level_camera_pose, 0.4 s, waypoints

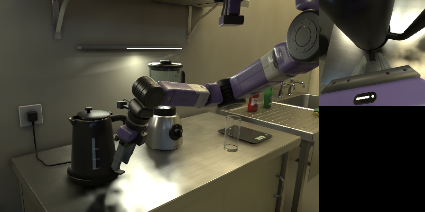R -118 387 794, -34 93 16, 45 1 89, 42. Camera 1362, 0 24 97, 100 -2 0
R471597448466593516545501589042

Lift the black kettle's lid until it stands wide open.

R471564451454589498500503600042
